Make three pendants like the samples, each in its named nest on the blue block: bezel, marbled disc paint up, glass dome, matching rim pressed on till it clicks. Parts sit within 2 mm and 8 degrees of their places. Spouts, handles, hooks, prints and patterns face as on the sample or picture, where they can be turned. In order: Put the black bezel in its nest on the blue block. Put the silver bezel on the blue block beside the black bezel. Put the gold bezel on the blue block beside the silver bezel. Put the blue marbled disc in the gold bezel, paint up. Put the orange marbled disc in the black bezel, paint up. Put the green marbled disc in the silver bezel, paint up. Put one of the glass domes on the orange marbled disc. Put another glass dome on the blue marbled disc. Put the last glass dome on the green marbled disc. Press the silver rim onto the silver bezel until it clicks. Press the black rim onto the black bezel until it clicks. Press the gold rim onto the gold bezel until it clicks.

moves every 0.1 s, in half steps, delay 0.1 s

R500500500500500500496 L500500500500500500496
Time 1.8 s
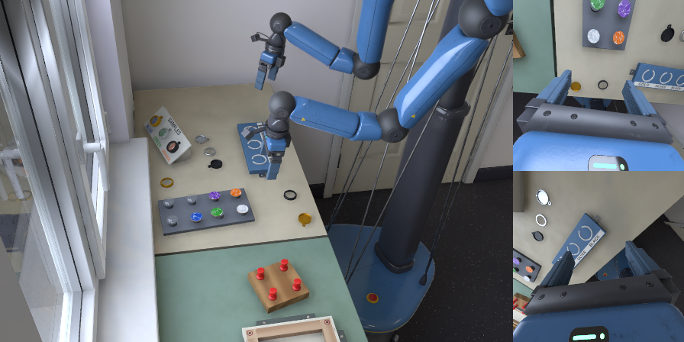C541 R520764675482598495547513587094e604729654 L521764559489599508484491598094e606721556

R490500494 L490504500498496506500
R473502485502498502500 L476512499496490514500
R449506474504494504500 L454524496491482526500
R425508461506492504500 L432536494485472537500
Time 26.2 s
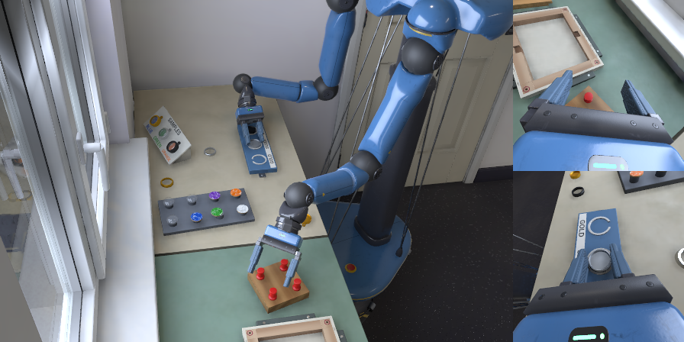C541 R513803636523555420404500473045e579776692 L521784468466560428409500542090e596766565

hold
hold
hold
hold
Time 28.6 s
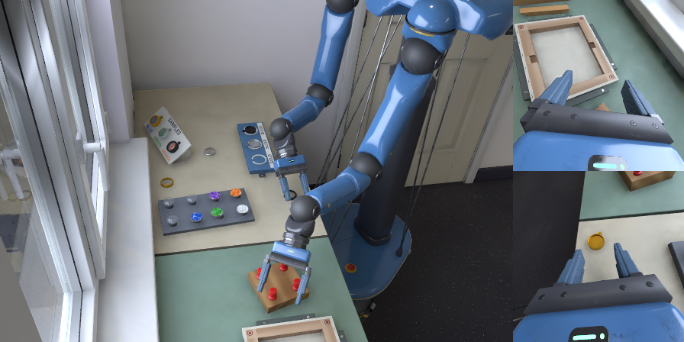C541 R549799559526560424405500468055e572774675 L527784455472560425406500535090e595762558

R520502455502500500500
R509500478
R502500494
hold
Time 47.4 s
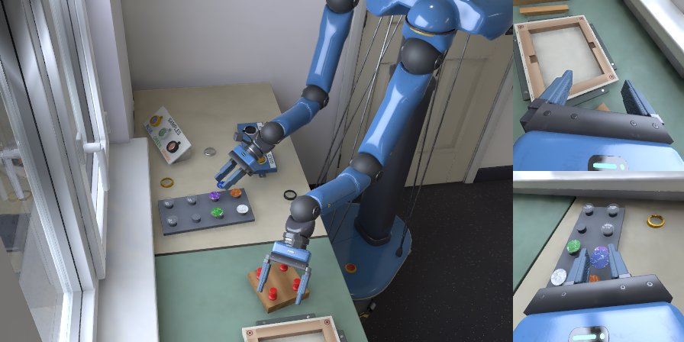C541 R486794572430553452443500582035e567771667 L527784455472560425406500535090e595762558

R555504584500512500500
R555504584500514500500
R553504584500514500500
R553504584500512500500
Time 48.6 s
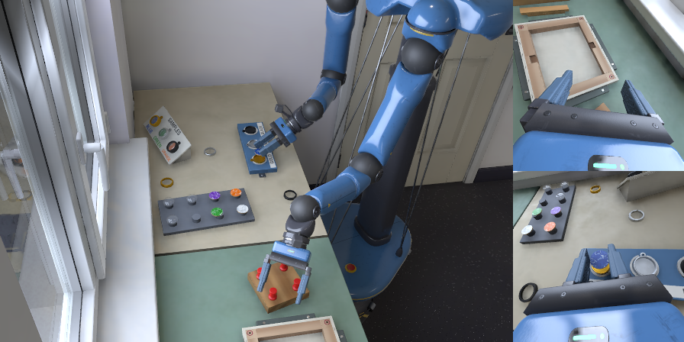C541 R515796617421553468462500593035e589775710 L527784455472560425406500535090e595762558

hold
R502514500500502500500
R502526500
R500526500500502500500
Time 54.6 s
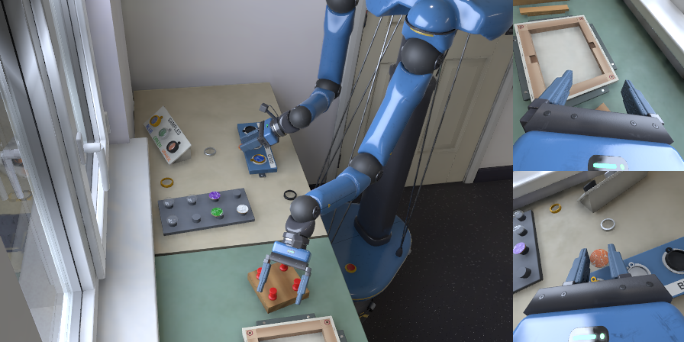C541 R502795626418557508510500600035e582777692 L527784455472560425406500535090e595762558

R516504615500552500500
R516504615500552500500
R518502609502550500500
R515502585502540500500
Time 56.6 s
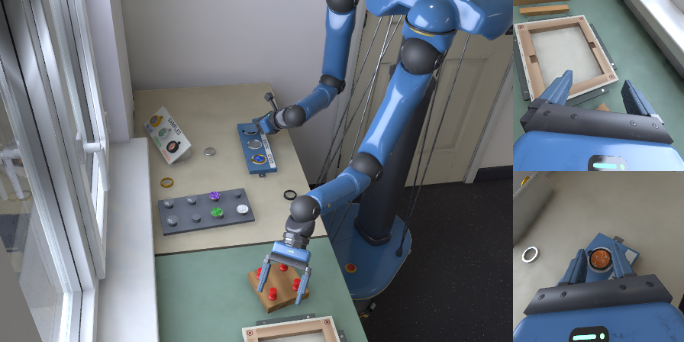C541 R508802661434557549560500580045e587776700 L527784455472560425406500535090e595762558

R500480500
R498462494500498500504
R491460464500492500500
R485468429500484502500
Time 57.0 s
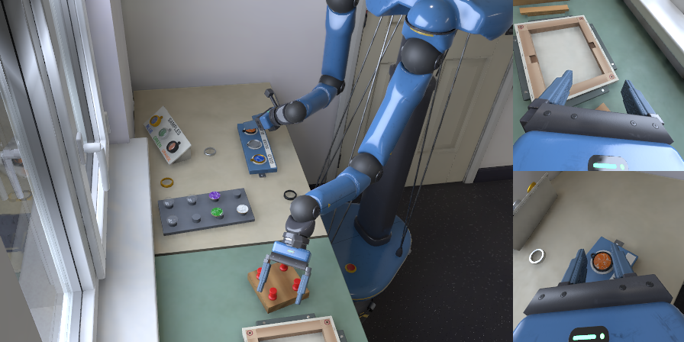C541 R507796659434557548559500581045e586776699 L527784455472560425406500535090e595762558

R479482405502480502500
R476494395502478500500
R476500393500476500500
R478500393500474502500
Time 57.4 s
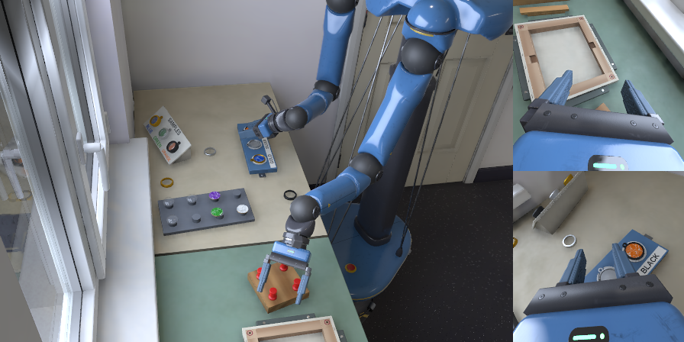C541 R502793638426556538546499589049e580776688 L527784455472561425406500535090e595762558

R478500393500474502500
R478500393498474500500
R476502393498474500500
R476502391500474502500
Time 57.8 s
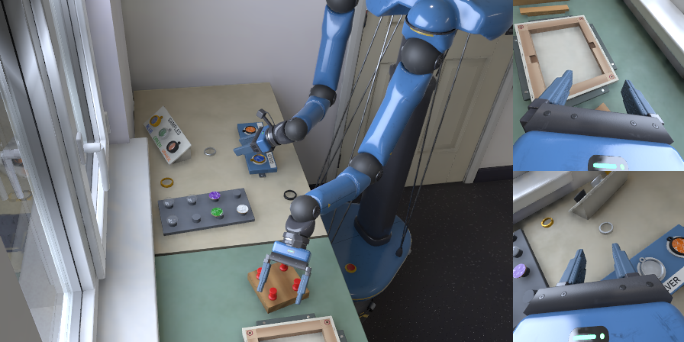C541 R497793614420555523528500596049e575775675 L527784455472560425406500535090e595762558

R478502391500474502500
R480500393498476500500
R480500393498476500500
R478500391500474500500
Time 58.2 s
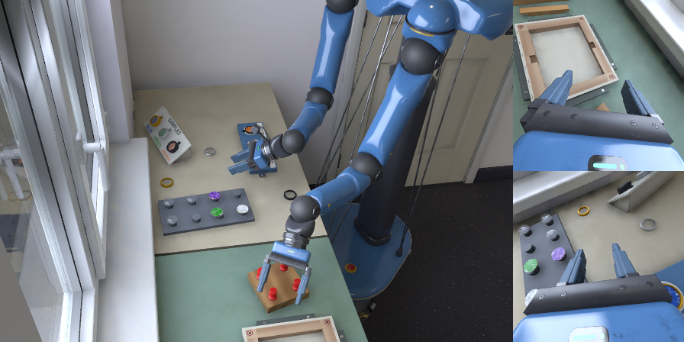C541 R492793590417555508510500600049e570770661 L527784455472560425406500535090e595762558

R480502391500474500500
R480502393498474502500
R480502395498474502500
R482502399498476500500
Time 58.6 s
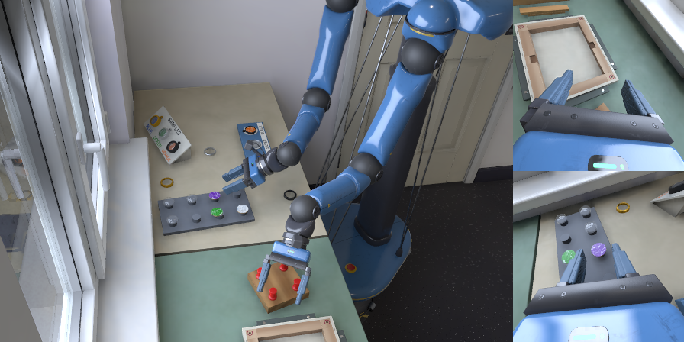C541 R488794566416553492491500600049e565763647 L527784455472560425406500535090e595762558

R485500419498480500500
R490500448500486500500
R495500476
R498500492
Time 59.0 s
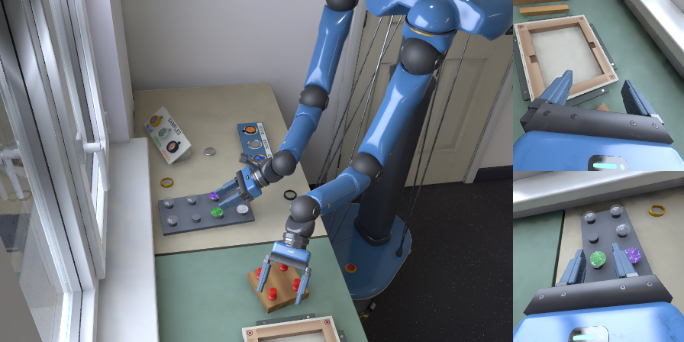C541 R485794550417553482479499598049e561754636 L527784454472561425406500535090e595762558

hold
hold
R494508498
R486518495
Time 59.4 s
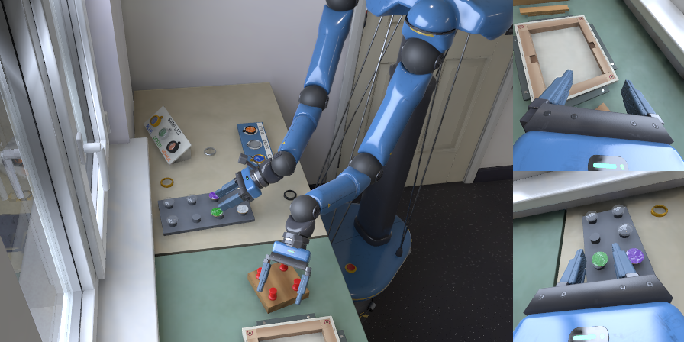C541 R485794550417553482478500598049e561753635 L527784455472560425406500535090e595762558

R484524493
R486528495
R492524498
R498520500
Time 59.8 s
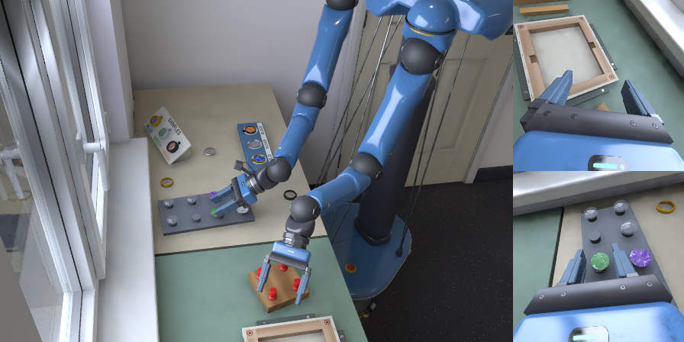C541 R481800549417553482478500598049e558749632 L527784455472561425406500535090e595762558

hold
hold
hold
R502500500500500500483
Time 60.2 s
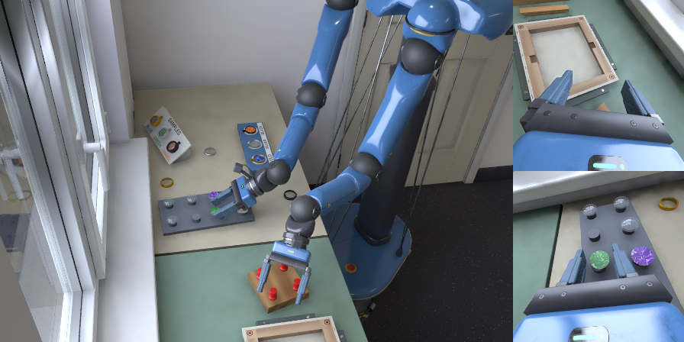C541 R481801548417553482478500598049e558748631 L527784455472560425406500535090e595762558

hold
R500500500
hold
hold
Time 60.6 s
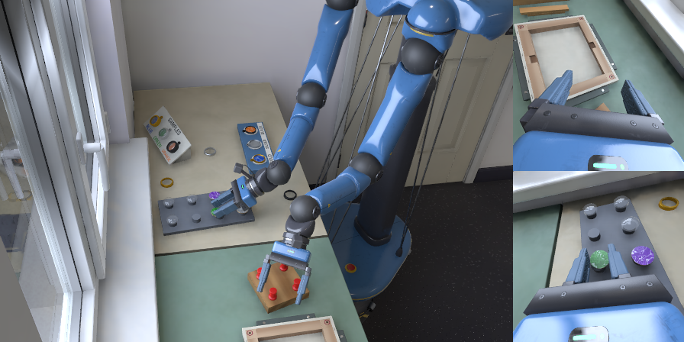C541 R481802548417553482478500598035e558748631 L527784455472560425406500535090e595762558

hold
R500480502500500500496
R502462502498502498500
R504462512492510488500
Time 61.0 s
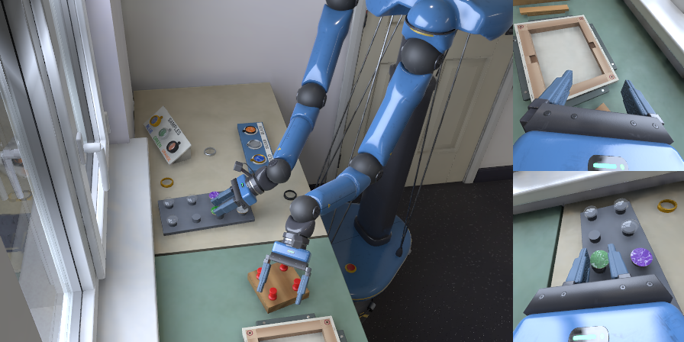C541 R481799549418554482478500598035e558749631 L527784455472561425406500535090e595762558

R507470522487518480500
R511484528479524475500
R513498530473530473500
R511504530467532477500
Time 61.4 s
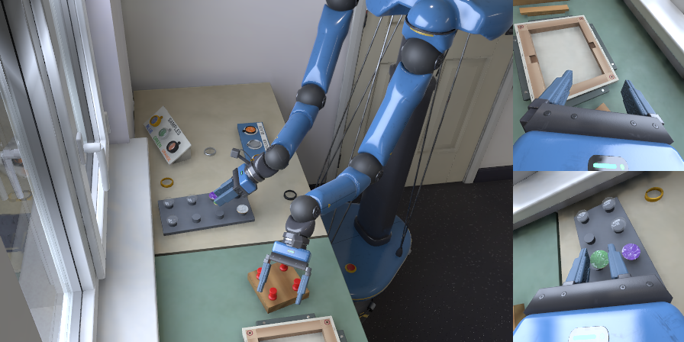C541 R483794553425564486494515599035e558752635 L527784455472560425406500535090e595762558

R509502526463532481500
R509504528461536485500
R509502530458540488500
R511500532456544488500
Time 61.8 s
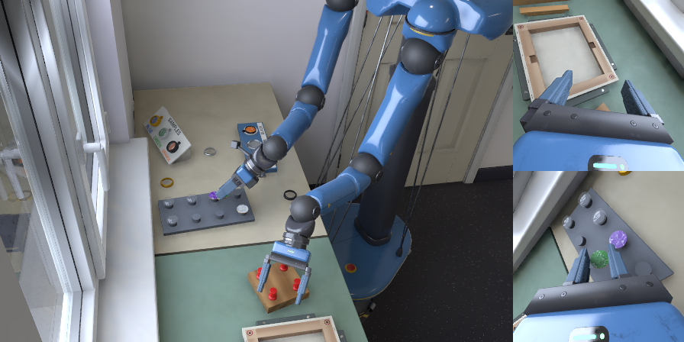C541 R485795560430570485524542587035e559757641 L527784455472560425406500535090e595762558

R513502538455550482500
R515504541455552476500
R514504543453554474500
R514502543451556474500
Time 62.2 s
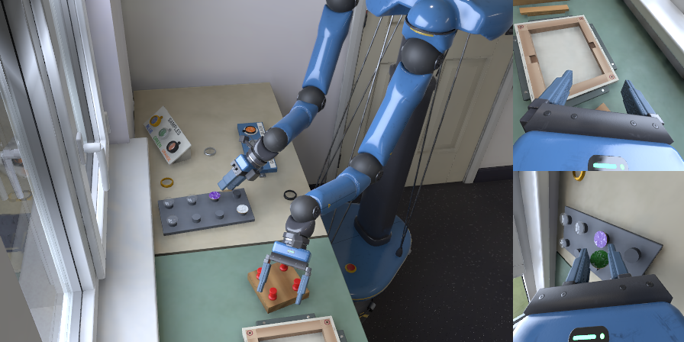C541 R488795568436575485559561552035e561762647 L527784455472560425406500535090e595762558

R516502543449556476500
R514502543453556478500
R515504541457558476500
R515504539461556475500
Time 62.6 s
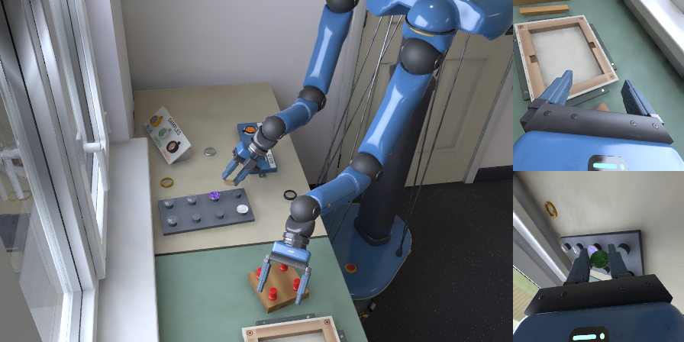C541 R492796578443580482582558497035e562766656 L527784455472560425406500535090e595762558

R513502536465554473500
R515502535465552471500
R513502532463550475500
R513502532463546481500
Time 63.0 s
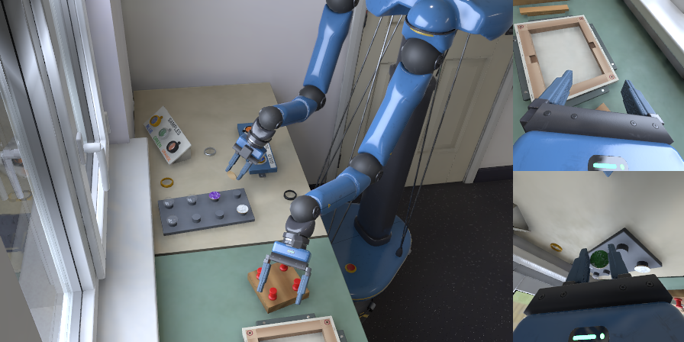C541 R495796586453586480580532450035e563769661 L527784455472561425406500535090e595762558

R511500532461544485500
R511500532463544485500
R511500534467546485500
R513502534471546481500
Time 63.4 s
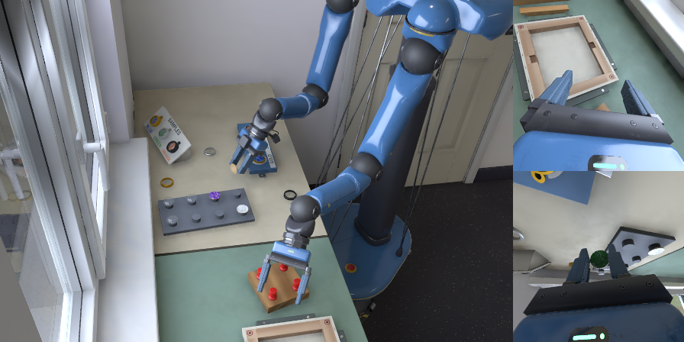C541 R498796593456585471559503419035e567773671 L527784455472560425406500535090e595762558

R513502534473544475500
R513502534473544471500
R513502532469546469500
R513500532465548473500
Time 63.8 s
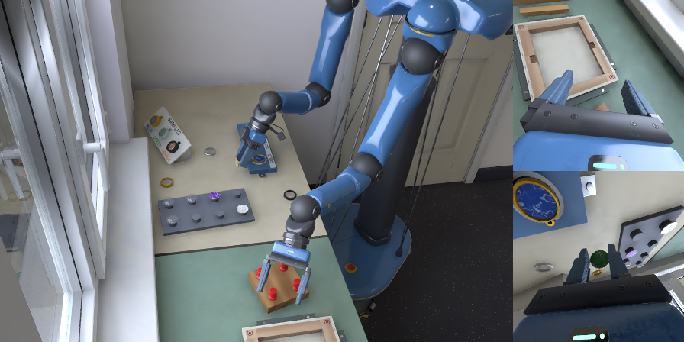C541 R501797601462586467526475407035e570774677 L527784455472560425406500535090e595762558

R511498532463548477500
R511498532461550479500
R511498534461554477500
R511500538461556473500
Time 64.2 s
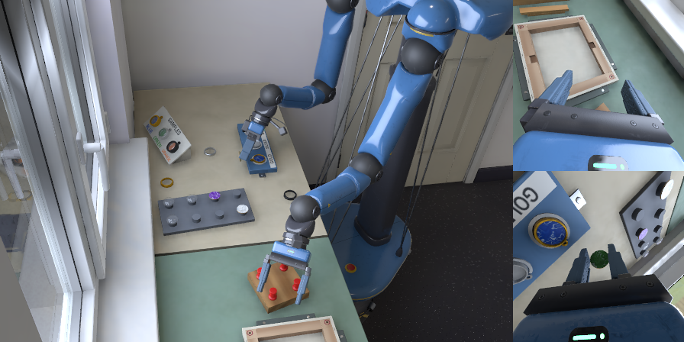C541 R503797608463582456483448416035e576776686 L527784455472560425406500535090e595762558

R513500540461558467500
R515500541459556462500
R515500541457554462500
R513500540457554462500
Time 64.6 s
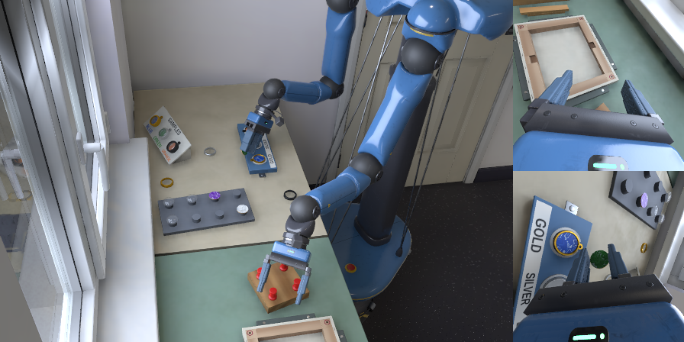C541 R506797617463577448438438452035e585776695 L527784455472560425406500535090e595762558

R511498538459554464500
R511498536463550465500
R511500534467546465500
R509500532471542465500
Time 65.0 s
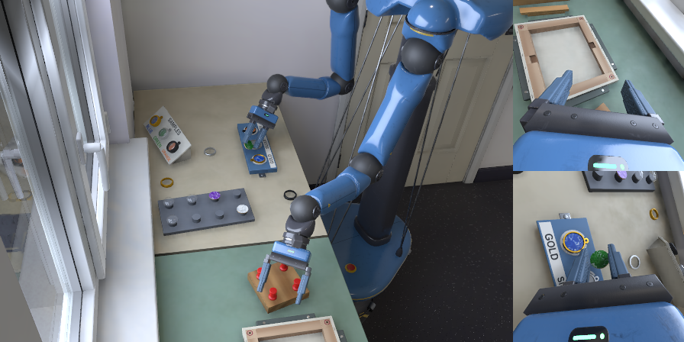C541 R508796625462570440412452500035e596775701 L527784455472560425406500535090e595762558

R509500528473536465500
R509500526471532469500
R509498526469530473500
R509496526467528479500
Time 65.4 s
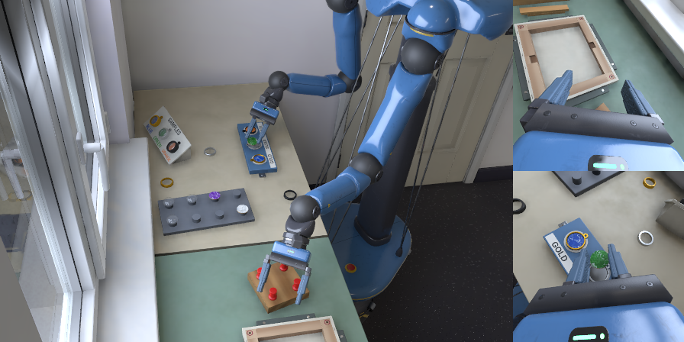C541 R510796632462566435408480534035e603774702 L527784455472560425406500535090e595762558

R507496524466526487500
R503498520474520493500
R501498514482514495500
hold
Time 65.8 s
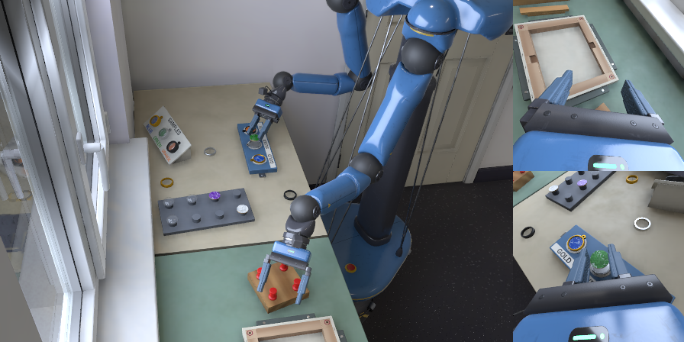C541 R512796637456555429414498552035e613771702 L527784455472560425406500535090e595762558

R500500502498502500500
R500500500
hold
hold
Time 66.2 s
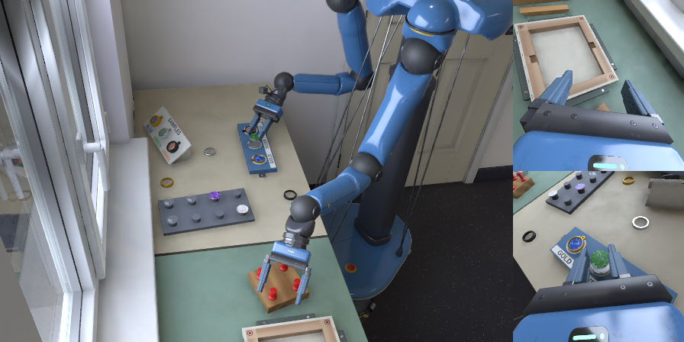C541 R512796637455553428415500553035e615770702 L527784455472560425406500535090e595762558

hold
R500512500
R500526498500502500500
R502526498
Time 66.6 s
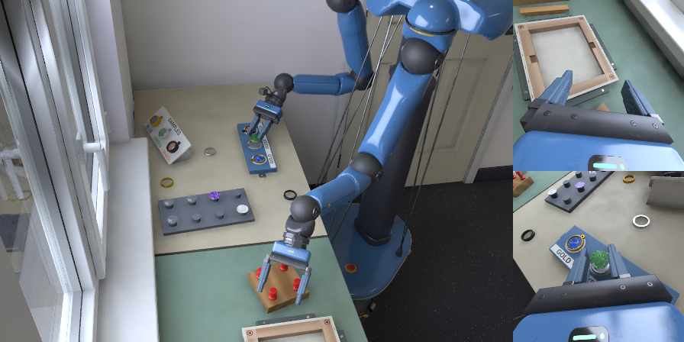C541 R512798637455554429416500554035e615770702 L527784455472560425406500535090e595762558

R502520500500502500510
R500512502
hold
hold
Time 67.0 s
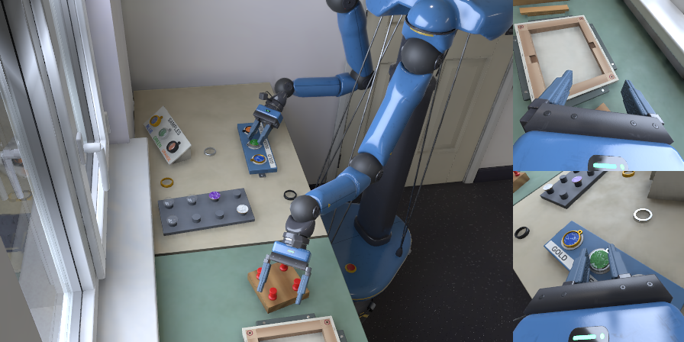C541 R512802637454553429416500555035e615770703 L527784455472560425406500535090e595762558

hold
hold
hold
hold
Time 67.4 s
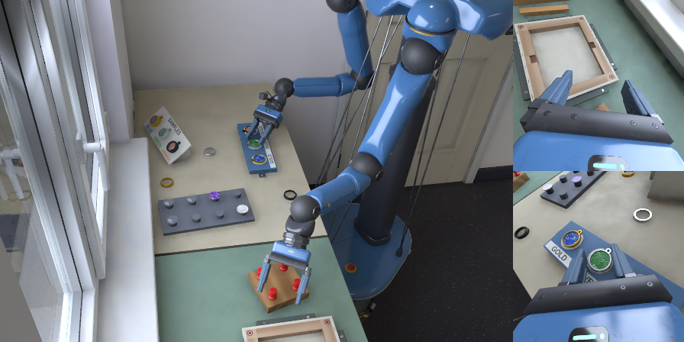C541 R512802637454554429416500555045e615770703 L527784455472560425406500535090e595762558

R500482500
R498464496500500500504
R483460473500498500500
R466464451500494500500
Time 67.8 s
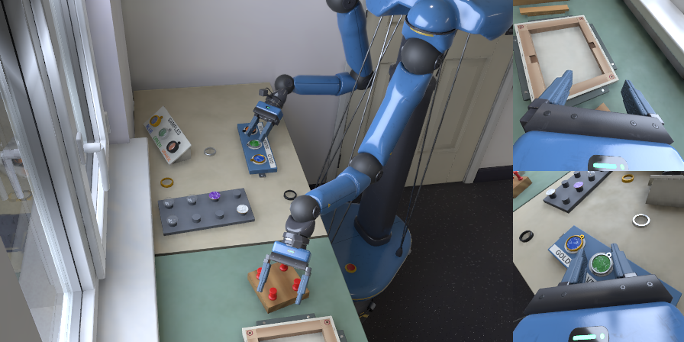C541 R511797636454554429416500554045e615770703 L527784455472560425406500535090e595762558

R454478432500492500500
R447494424500492500500
R445500420500490500500
R445500420500490500500
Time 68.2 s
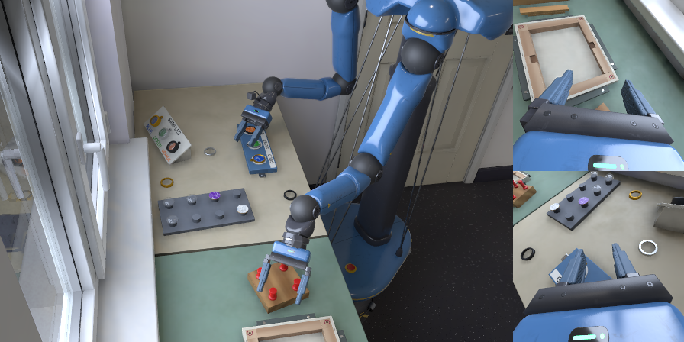C541 R500793621458553426413500549049e598775700 L527784455472560425406500535090e595762558

R447498422500492500500
R447498422498492500500
R445500420498492500500
R445500422500492500500
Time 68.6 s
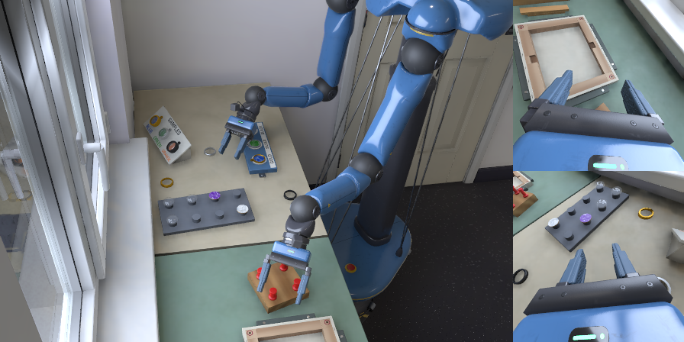C541 R488793602463553423410500543049e579776690 L527784455472560425406500535090e595762558

R447500422500490500500
R447500422500490500500
R445500422500492502500
R445500422500492502500
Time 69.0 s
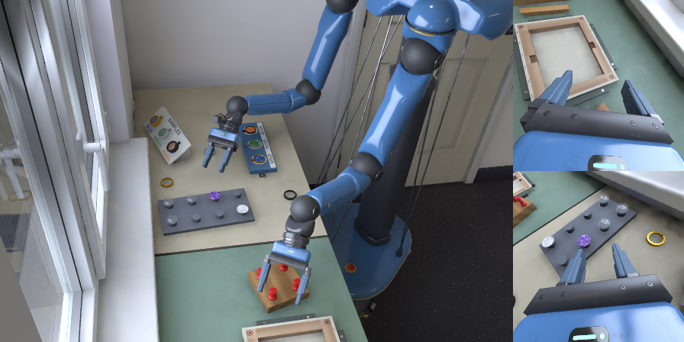C541 R476793584469553421407500537049e561773678 L527784455472560425406500535090e595762558

R447500424500492500500
R449500428500492500500
R460500444500494500500
R473500465
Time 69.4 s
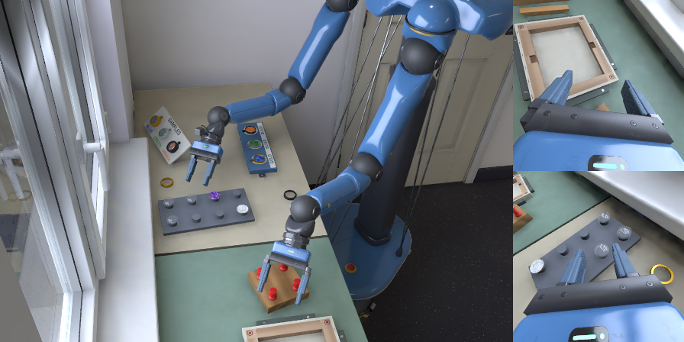C541 R464793567474553419405500531049e545764665 L527784455472560425406500535090e595762558

R489500486
hold
hold
R500500502500498500500
